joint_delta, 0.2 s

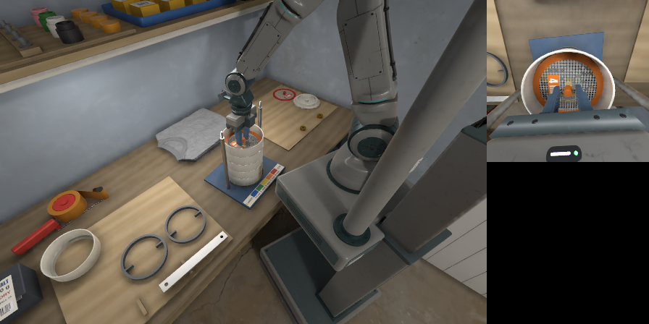R joints -38 19 -1 127 1 34 12, 366 235 199, -1 0 -100, 41 -91 0, 30. Torso joints 595. Base. Camera -195 511 736, 62 -30 -73, -47 -88 -3

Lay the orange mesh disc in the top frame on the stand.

R499498499499499503502500 B500500500
